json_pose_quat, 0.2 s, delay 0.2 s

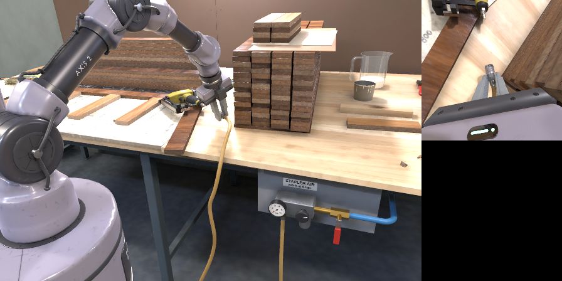R 584 380 834, 30 29 -91, 93 13 34, 19. Camera 154 -618 1259, 32 84 -43, 92 -39 -6
{"arm": {"position": [0.584, 0.380, 0.834], "rotation": [0.022, 0.626, 0.750, 0.211], "gripper": 0.019}}

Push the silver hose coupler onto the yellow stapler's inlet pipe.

{"arm": {"position": [0.588, 0.459, 0.829], "rotation": [0.076, 0.623, 0.735, 0.255], "gripper": 0.000}}
